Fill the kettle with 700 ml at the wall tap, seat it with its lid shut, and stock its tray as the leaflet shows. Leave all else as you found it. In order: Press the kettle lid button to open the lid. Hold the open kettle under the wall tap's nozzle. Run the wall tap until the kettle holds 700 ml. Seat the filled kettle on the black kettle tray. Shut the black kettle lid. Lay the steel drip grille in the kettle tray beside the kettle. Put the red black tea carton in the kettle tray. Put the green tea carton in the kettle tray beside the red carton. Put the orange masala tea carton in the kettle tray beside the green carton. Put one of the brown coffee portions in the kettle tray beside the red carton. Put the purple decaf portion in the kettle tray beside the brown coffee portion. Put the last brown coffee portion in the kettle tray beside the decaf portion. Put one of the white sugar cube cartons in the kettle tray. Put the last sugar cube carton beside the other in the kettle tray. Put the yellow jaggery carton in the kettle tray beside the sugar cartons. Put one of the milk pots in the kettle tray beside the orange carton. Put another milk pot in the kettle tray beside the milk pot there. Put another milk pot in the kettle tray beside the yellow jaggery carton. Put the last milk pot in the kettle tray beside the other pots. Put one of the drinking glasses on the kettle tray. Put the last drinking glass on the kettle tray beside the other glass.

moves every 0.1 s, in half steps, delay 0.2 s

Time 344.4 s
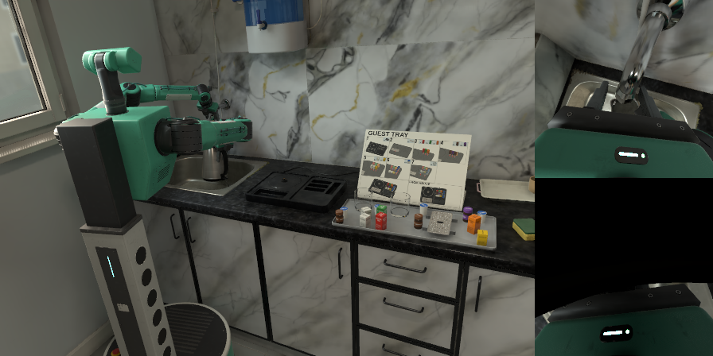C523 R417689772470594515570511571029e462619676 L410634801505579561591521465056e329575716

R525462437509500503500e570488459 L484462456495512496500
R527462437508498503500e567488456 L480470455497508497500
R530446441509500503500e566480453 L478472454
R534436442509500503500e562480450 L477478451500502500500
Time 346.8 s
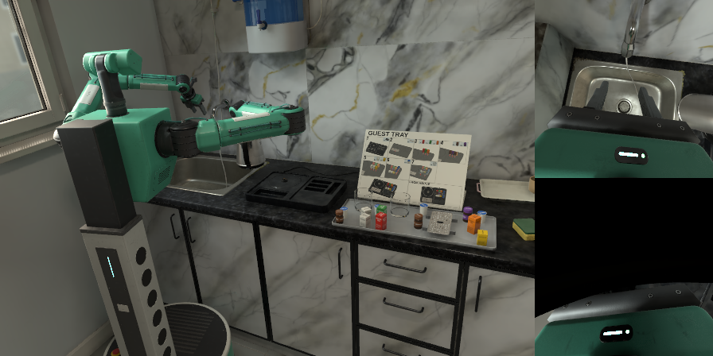C523 R462653711504594534599501487029e515598617 L399618774516581556587515453056e302557714

R527484465507538498500e506496479
R527484465507538498500e503494480
R525484464505538498500e502496482
R525486464504536499500e504498478
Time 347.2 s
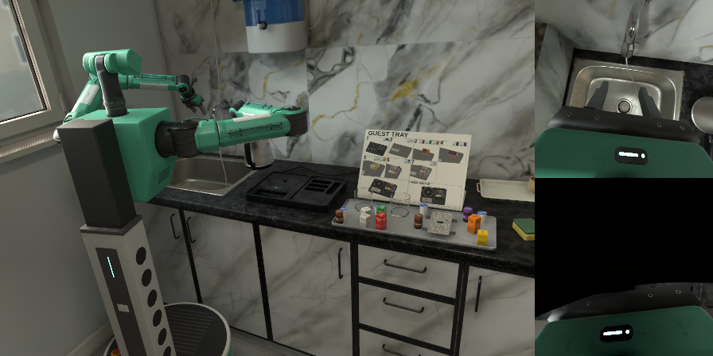C523 R468652704513594532592501460029e517598612 L399618774516581556587515453056e302557714

R525486464507536498500e503500480
R527484465508538496500e502500482
R526484463506538496500e502500484
R526484463503538497500e501498485
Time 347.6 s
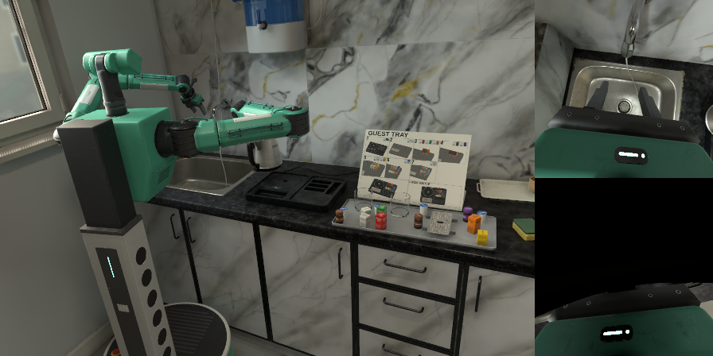C523 R474651697521594527577501436029e518597608 L399618774516581556587515453056e302557714

R525484464503536497500e503496486 Le506504500
R525484464506536496500e501498485
R523488466504534495500e500502487
R520490469504532495500e500500489
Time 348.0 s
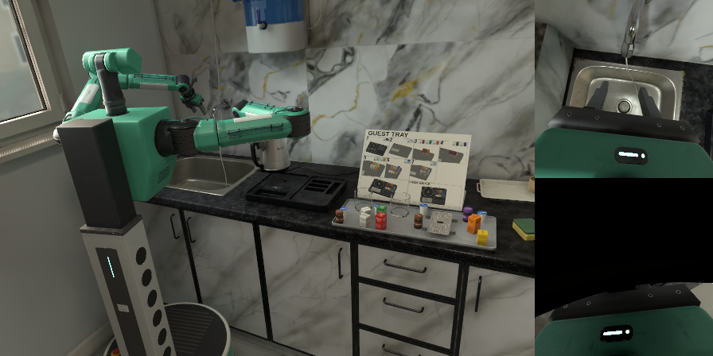C523 R481650690528594519555501417029e518597603 L399618774516581556587515453056e302556714

R518498473504528495500e500502494
R514502479505520493500e501504496
R505510487502510494500e499506504
R500512494e499504508
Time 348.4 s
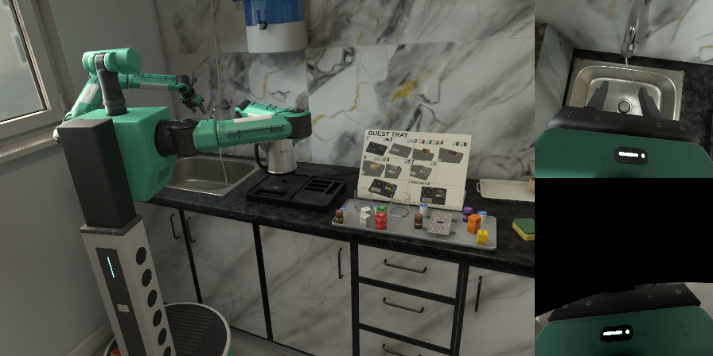C523 R486650684531594512533501406029e519597599 L399618774516581556587515453056e302556714

R497504497e498500512
hold
hold
R496488499503500491500
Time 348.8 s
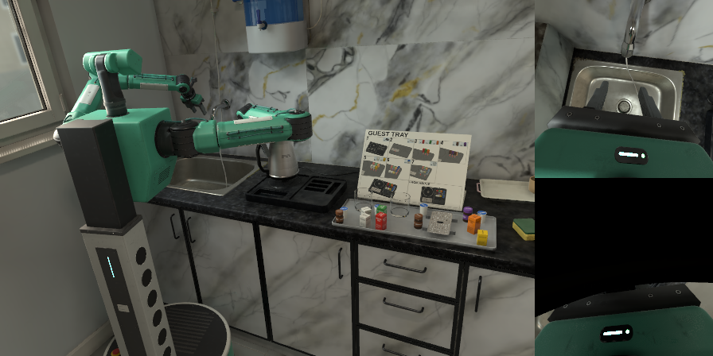C523 R487654682531594510529501404029e519598598 L399618774516581556587515453056e302556714

R498490499504500489500
hold
R497490497501500492500
hold
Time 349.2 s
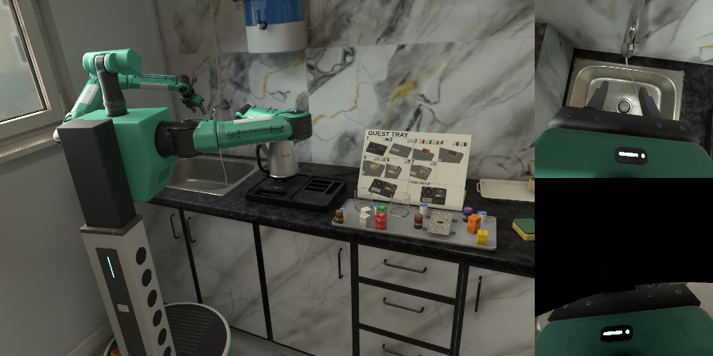C523 R487654682533594511529501404029e519598598 L399618774516581556587515453056e302556714

R496488499
R496488499503500492500
hold
hold
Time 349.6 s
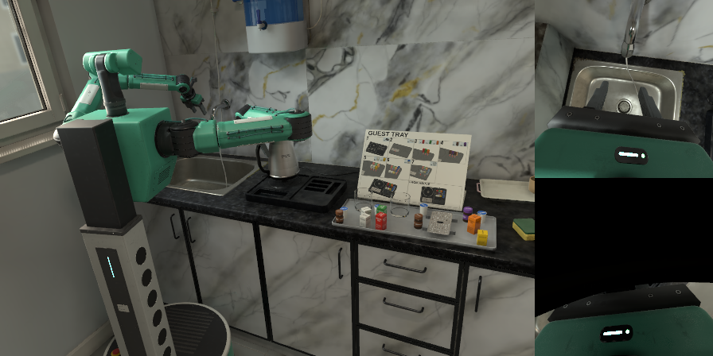C523 R487655682534593511529500404029e519598599 L399618774516581556587515453056e302556714

L494498498
hold
hold
hold
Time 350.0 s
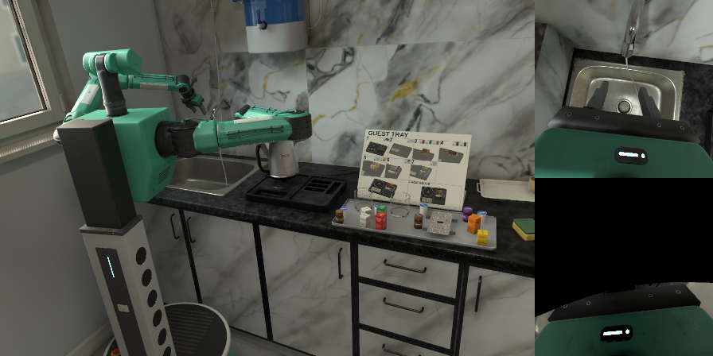C523 R487655682534593511529500404029e519598599 L399618774516581556587515453056e302556714

hold
hold
hold
hold
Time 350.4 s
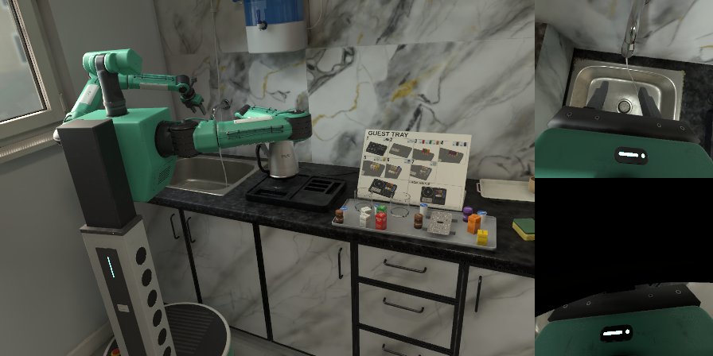C523 R487655682534593511529500404029e519598599 L399618774516581556587515453056e302556714

hold
hold
R499496496
R500504494501498492500
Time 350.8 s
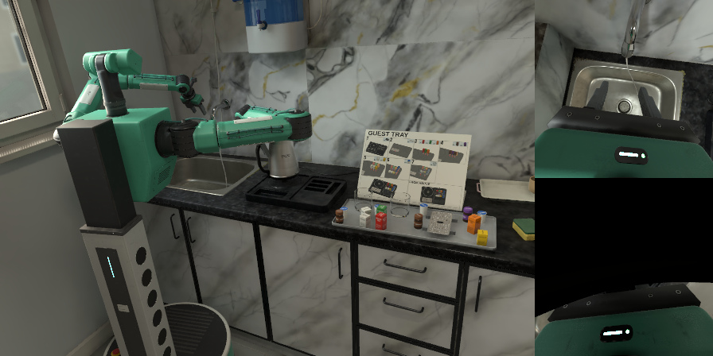C523 R487655682534593511529500404029e519598599 L399618774516581556587515453056e302556714

R503510492
R500510494
R499508496
R497504497
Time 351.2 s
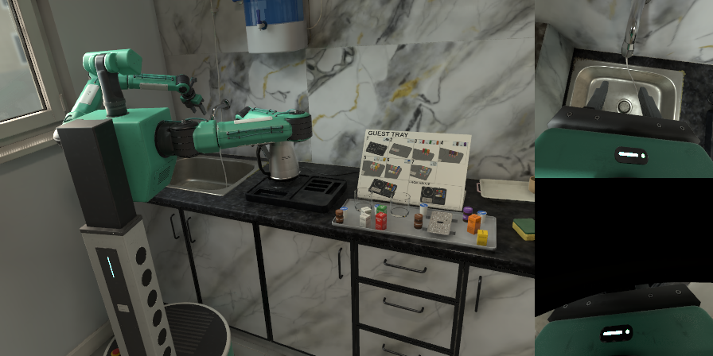C523 R487657682535593511530500405029e519599598 L399618774516581556587515453056e302556714

R498502499
R496502499
R497502497
R497500497
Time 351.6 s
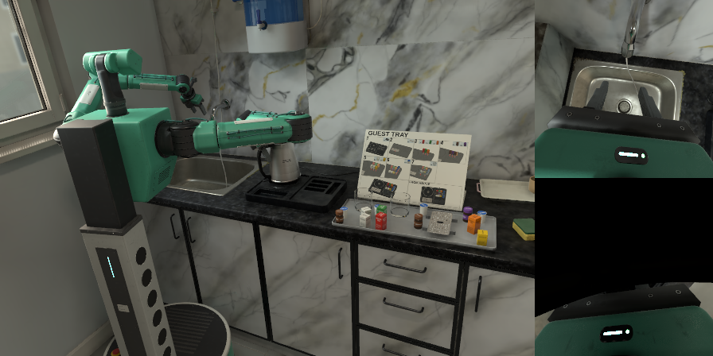C523 R488660681535593511530500404029e519600598 L399618774516581556587515453056e302556714

R499500497
hold
L498498499
hold
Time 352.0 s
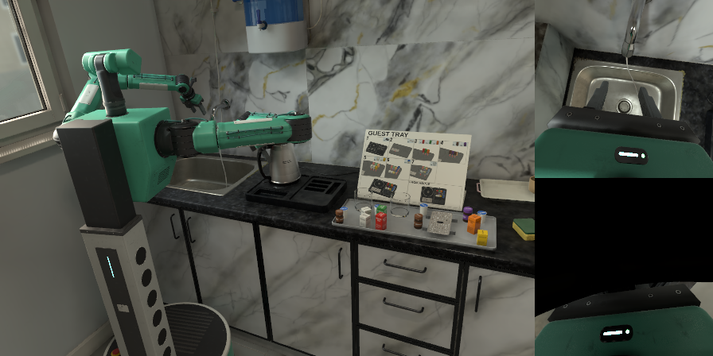C523 R487662681536593511530500404029e519600598 L398618774516581556587515453056e302556714

hold
R501508498499500502519
hold
hold
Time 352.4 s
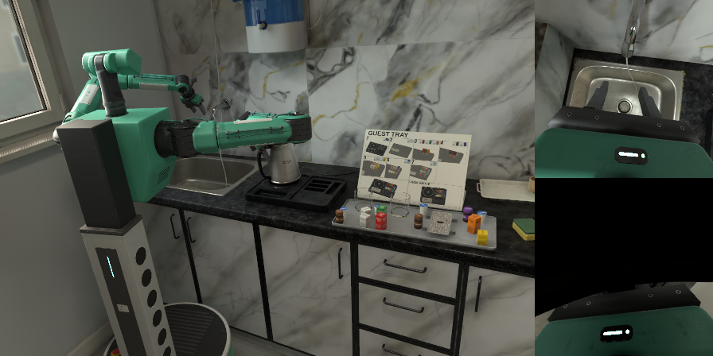C523 R487662681536593511530500405029e519600598 L398618774516581556587515453056e302557714

hold
R497498497
R489484496
R483464494499500497500
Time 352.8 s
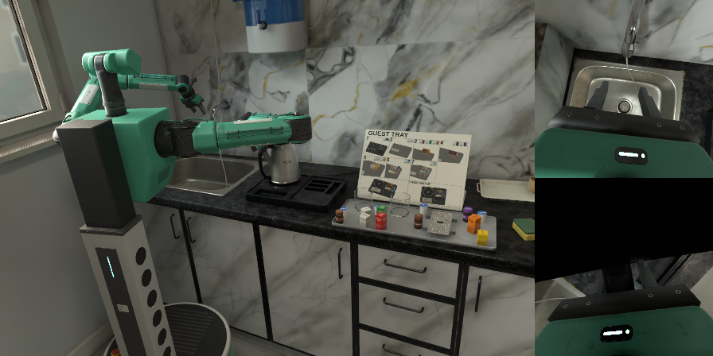C523 R488663681534593511530500404048e519601598 L398618774516581556587515453056e302557714

R481440493501500490500
R481420493506502483500e499478521
R484402496509502476500e497472527
R488392498508500471460e494466534
